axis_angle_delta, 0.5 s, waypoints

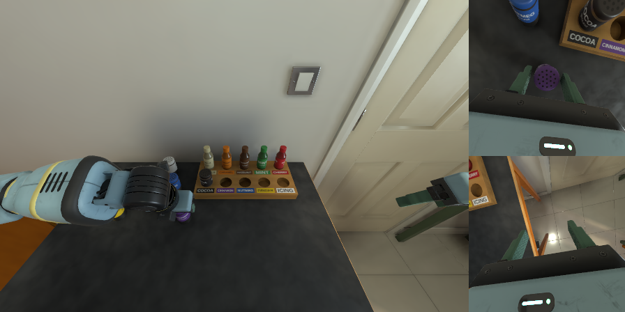R 376 -427 1040, 34 1 -94, 0 -100 -1, 79. L 429 164 913, 34 0 -94, 0 -100 0, 58. Base. Head 0 42. Camera 182 0 1352, 74 0 -67, 0 -100 0

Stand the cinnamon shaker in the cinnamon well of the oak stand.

right position: 0.0 0.0 0.0; rotation: -0.98 0.08 0.17 0.6
left position: 0.1 0.0 -0.4; rotation: 0.96 -0.07 0.27 0.7; gripper: 5.4
base: 0.1 0.0 0.0
